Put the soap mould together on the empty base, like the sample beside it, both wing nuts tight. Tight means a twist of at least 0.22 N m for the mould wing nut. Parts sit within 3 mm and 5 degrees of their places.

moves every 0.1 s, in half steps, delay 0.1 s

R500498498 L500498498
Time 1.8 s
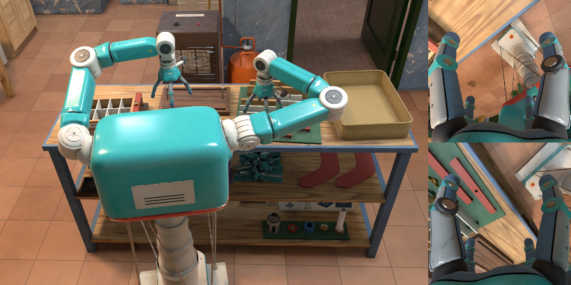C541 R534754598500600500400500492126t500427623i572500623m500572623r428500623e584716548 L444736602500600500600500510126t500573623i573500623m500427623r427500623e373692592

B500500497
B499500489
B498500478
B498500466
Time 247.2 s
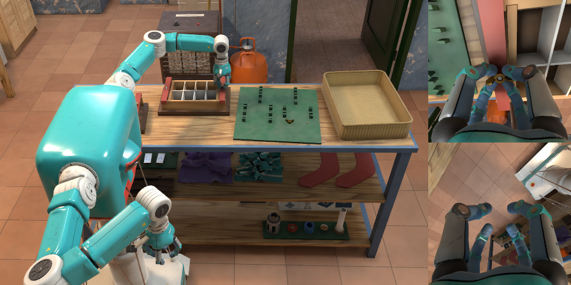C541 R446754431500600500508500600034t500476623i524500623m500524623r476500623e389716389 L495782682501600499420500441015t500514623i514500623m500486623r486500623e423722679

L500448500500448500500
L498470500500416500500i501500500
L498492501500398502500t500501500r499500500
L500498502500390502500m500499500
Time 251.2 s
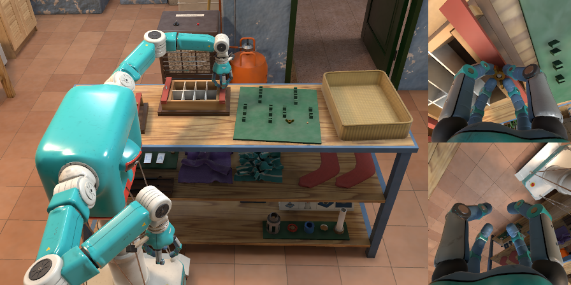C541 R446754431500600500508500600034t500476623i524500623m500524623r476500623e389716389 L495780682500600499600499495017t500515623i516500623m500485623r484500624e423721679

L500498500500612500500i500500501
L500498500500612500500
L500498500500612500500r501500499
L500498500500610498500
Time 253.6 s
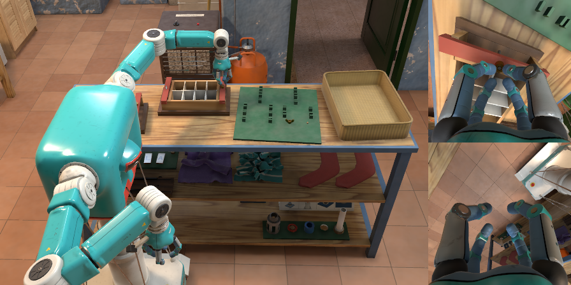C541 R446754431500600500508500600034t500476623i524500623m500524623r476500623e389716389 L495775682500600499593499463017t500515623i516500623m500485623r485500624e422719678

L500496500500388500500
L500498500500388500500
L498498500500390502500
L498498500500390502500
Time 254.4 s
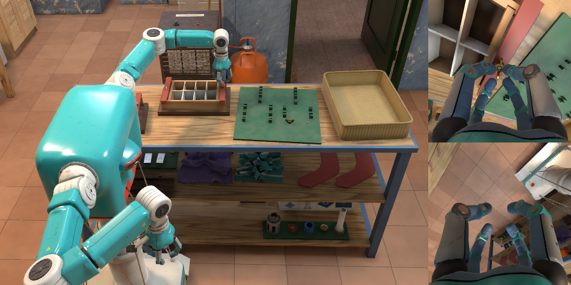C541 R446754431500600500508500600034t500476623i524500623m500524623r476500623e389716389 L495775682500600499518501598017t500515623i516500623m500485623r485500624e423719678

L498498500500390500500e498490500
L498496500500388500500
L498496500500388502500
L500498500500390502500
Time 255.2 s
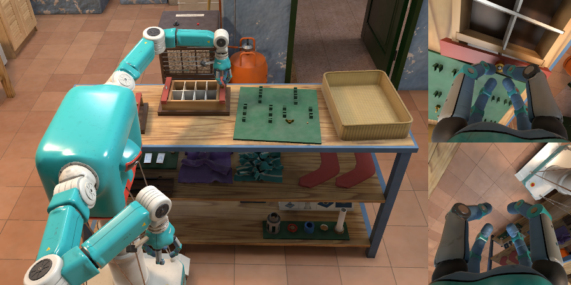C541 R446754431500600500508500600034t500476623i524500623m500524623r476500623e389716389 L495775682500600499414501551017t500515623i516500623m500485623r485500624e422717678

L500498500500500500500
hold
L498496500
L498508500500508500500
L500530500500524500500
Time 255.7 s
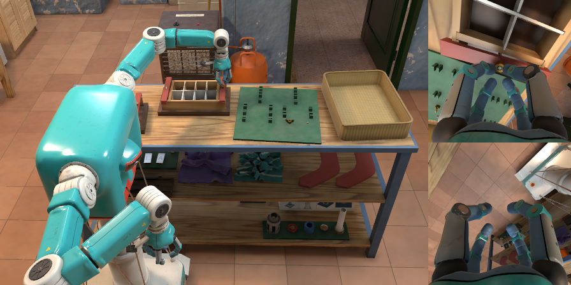C541 R446754431500600500508500600034t500476623i524500623m500524623r476500623e389716389 L495775682500600499414501551017t500515623i516500623m500485623r485500624e423717678

L500534500500552500500
L498518500500584498500
L498500500500604498500
L500496502500610498500
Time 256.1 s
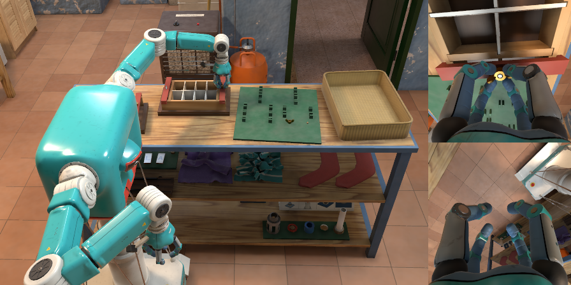C541 R446754431500600500508500600034t500476623i524500623m500524623r476500623e389716389 L495781682501600499447501585018t500516623i516500623m500484623r485500624e423719678

L500498502500610500500
L500498500500610500500m500500501
L500498500500612500500
L500498500499612498500t500501500
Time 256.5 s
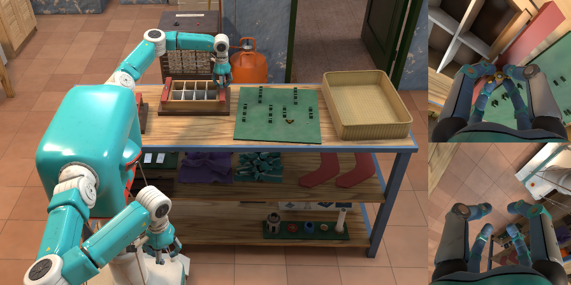C541 R446754431500600500508500600034t500476623i524500623m500524623r476500623e389716389 L495781682500600499526501597018t500515623i516500623m500484623r485500624e423720678

L500498500499612498500m500501500
L500498500500612500500
L500498500500612500500
L500498500500610498500m500502499
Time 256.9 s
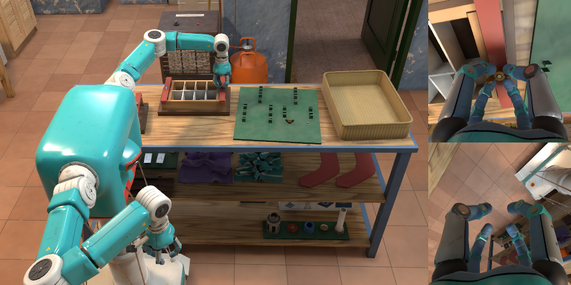C541 R446754431500600500508500600034t500476623i524500623m500524623r476500623e389716389 L495781682500600499589500545019t500516623i516500623m500483624r485500624e423721678

L498498500500610498500t500500501
L498498500500612500500
L500498500500612500500m500502499
L500498500500610500500t500499500
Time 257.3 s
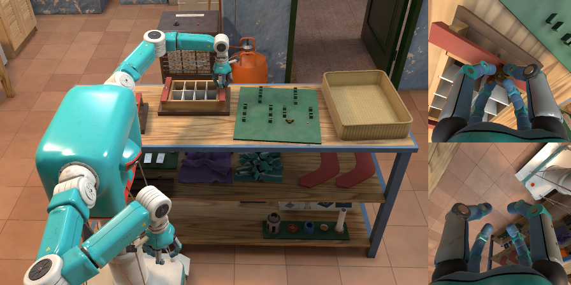C541 R446754431500600500508500600034t500476623i524500623m500524623r476500623e389716389 L495781682500600499594500465019t500516624i516500623m500484624r485500624e423721678

L500498500500610498500
L500498500499612498500
L500498500498612500500m500503498
L500498500500612500500t500499499
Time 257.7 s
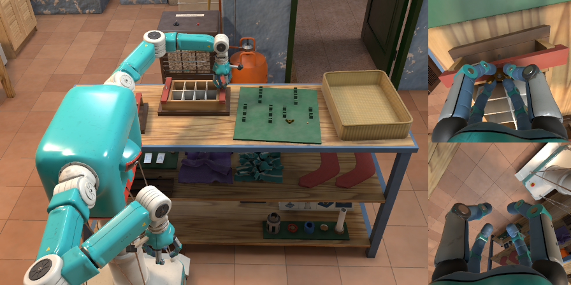C541 R446754431500600500508500600034t500476623i524500623m500524623r476500623e389716389 L495781682501600499538499407019t500516624i516500623m500484624r485500624e422721679

L500498500500612498500e498494500
L500498500500612498500
L500498500500612500500
L498498500500610500500
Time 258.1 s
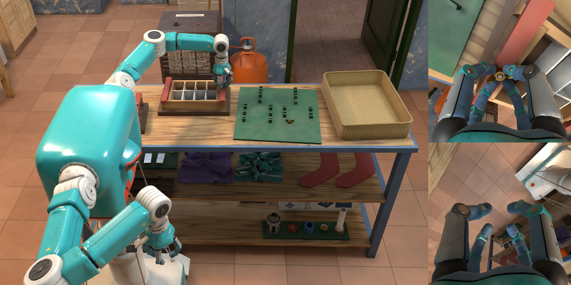C541 R446754431500600500508500600034t500476623i524500623m500524623r476500623e389716389 L495781682501600499457500410018t500516623i516500623m500484623r485500624e422721679

L498486500500578500500
L498464500500518500500m500502500
L500460500500460500500
L498476500500418500500m500501500
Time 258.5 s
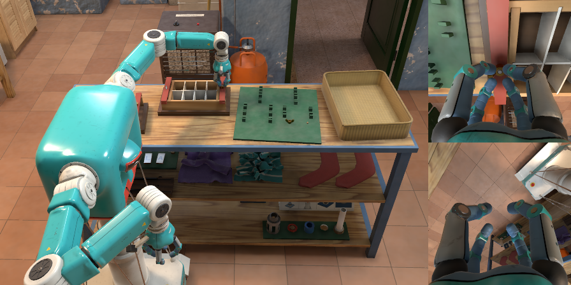C541 R446754431500600500508500600034t500476623i524500623m500524623r476500623e389716389 L495776682501600499432500427016t500515623i516500623m500486622r485500624e422720678

L498494501500396500500m500499500
L498498501500390502500
L498498500500390502500
L500498500500388500500t500501500
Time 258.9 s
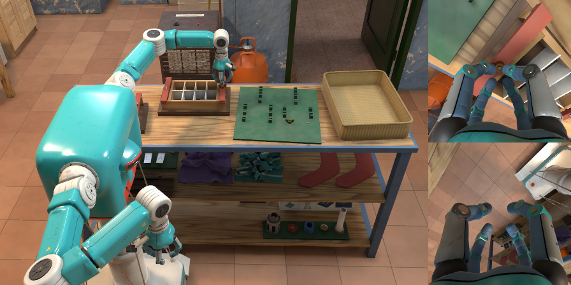C541 R446754431500600500508500600034t500476623i524500623m500524623r476500623e389716389 L495775682500600499495499400017t500515623i516500623m500485622r485500624e422719678

L500498500500388500500
L498498500500390500500
L498498500500390500500
L498498500500388502500
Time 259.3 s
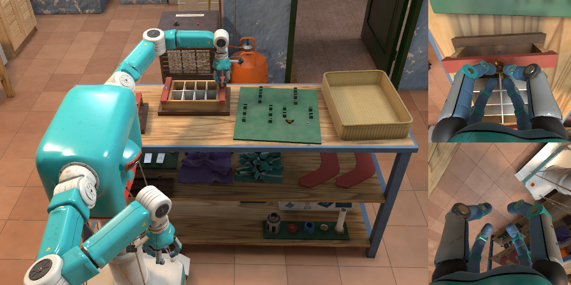C541 R446754431500600500508500600034t500476623i524500623m500524623r476500623e389716389 L495775682501600499570499429018t500516623i516500623m500485623r485500624e422719678

L500498500500388502500
L500496500502390500500
L500496500502390500500
L498496500500388500500
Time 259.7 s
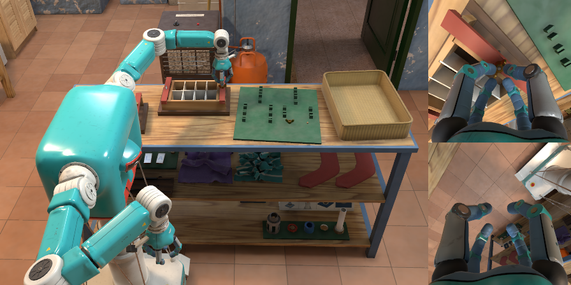C541 R446754431500600500508500600034t500476623i524500623m500524623r476500623e389716389 L495775682500600499600500504018t500516623i516500623m500485623r485500624e422719678

L498498500500388500500e498492500
L498498501500388500500
L500498500500390500500
L500498500500390502500
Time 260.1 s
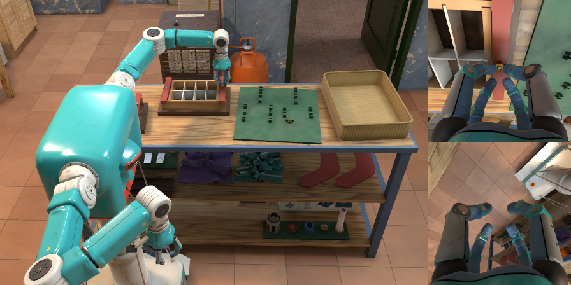C541 R446754431500600500508500600034t500476623i524500623m500524623r476500623e389716389 L495775682501600499556500583018t500516623i516500623m500485623r485500624e422718678

L500498500500390502500
L498498500500388500500
L498498500500388500500
L498498501500388502500
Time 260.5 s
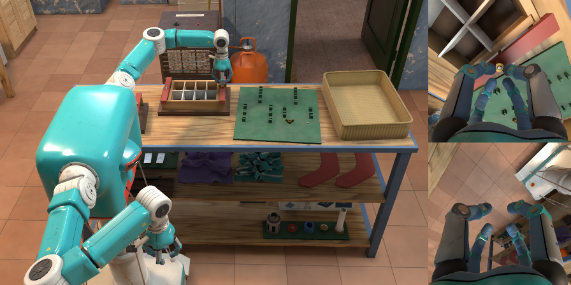C541 R446754431500600500508500600034t500476623i524500623m500524623r476500623e389716389 L495775682501600499487501599018t500516623i516500623m500485623r485500624e422718678

L500498500500390502500
L500498500500390500500
L498508500500422500500
L498530500500482500500
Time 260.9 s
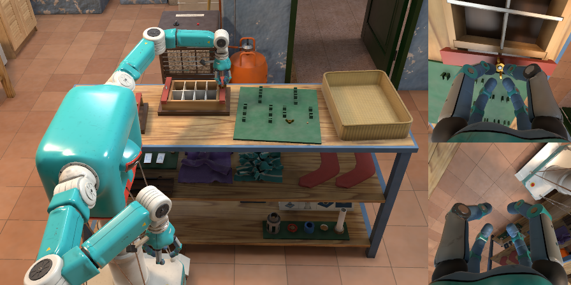C541 R446754431500600500508500600034t500476623i524500623m500524623r476500623e389716389 L495776682501600499417501556018t500516623i516500623m500485623r485500624e422718678

L500534500500542500500
L500518500500584500500
L498502500500604498500
L498496500500610498500r500500499
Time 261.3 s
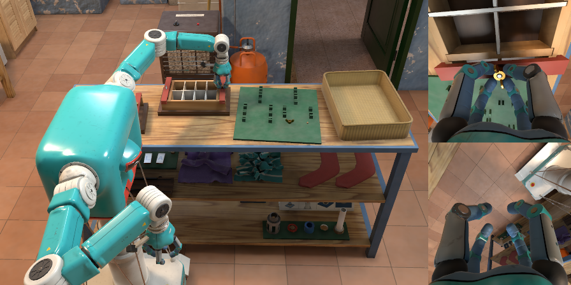C541 R446754431500600500508500600034t500476623i524500623m500524623r476500623e389716389 L496781682500600499447501585018t500516623i516500623m500485623r484500624e423720678

L498496500500610500500
L500498500500610500500m500499501
L500498500500612498500
L498498500500612498500i499500500e500494500
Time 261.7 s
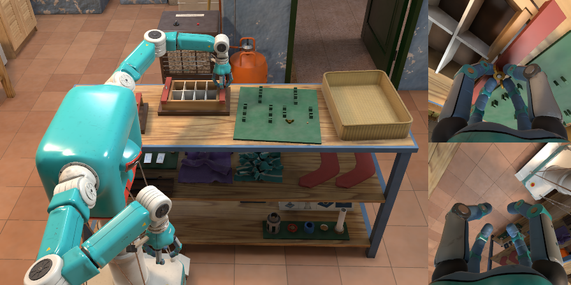C541 R446754431500600500508500600034t500476623i524500623m500524623r476500623e389716389 L496781682500600499526501596018t500516623i516500623m500484623r484500623e423721678

L498496501500610500500
L500496502500612500500
L500498500500612500500
L500498500500610498500i499500500
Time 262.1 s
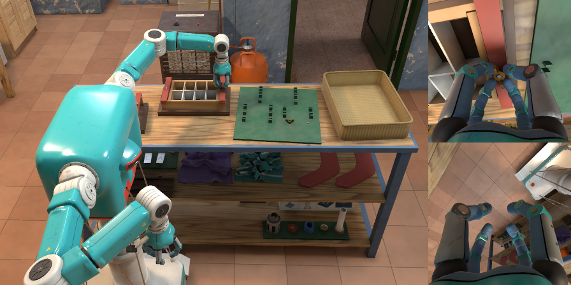C541 R446754431500600500508500600034t500476623i524500623m500524623r476500623e389716389 L495781682500600499593500536019t500516623i516500623m500484623r484500623e423720678

L500498500499610498500r501500500
L500498500498612500500
L500498500500612500500r502500500
L500498500500612498500
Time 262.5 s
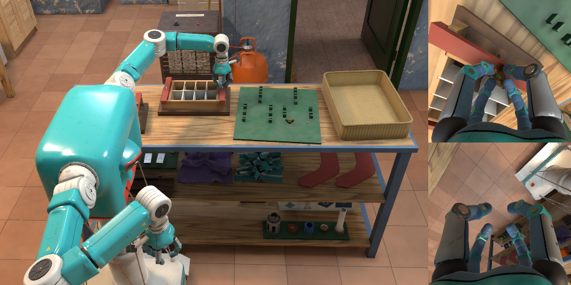C541 R446754431500600500508500600034t500476623i524500623m500524623r476500623e389716389 L495781682500600499594499465019t500516623i516500623m500484623r484500623e423721678

L500498500500612498500
L500498500500612500500r502500499
L500498500500610500500
L500498500500610500500
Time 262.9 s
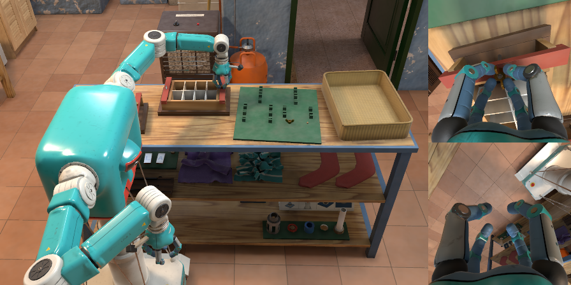C541 R446754431500600500508500600034t500476623i524500623m500524623r476500623e389716389 L495781682500600499537499407019t500516623i515500623m500484623r484500624e423721678

L498498500500612500500
L498498500500612500500
L500498500498612500500
L500498500498612500500
